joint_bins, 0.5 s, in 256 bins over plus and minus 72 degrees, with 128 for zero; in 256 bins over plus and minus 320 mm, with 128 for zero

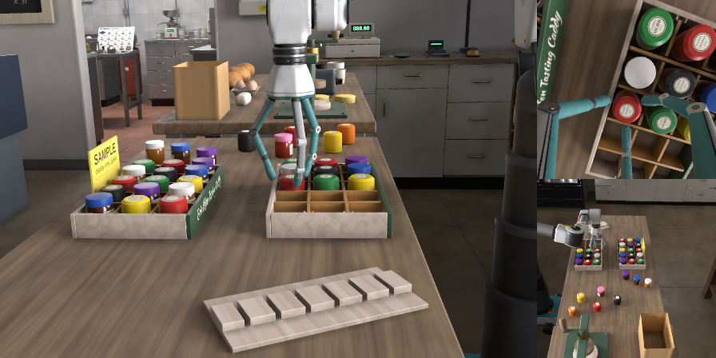R joints 78 5 -101 97 76 -80 -79, 470 151 60, 0 0 -100, -99 11 0, 54, tips 0 -35 199, 28 17 199, -29 16 200. Torso joints 459. Base. Camera 332 1199 351, 16 -95 -27, -99 -16 -3

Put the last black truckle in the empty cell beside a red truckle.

132 152 133 140 132 125 146 90 128 127 128 130 129 128 127 129 128 128 128 128 128
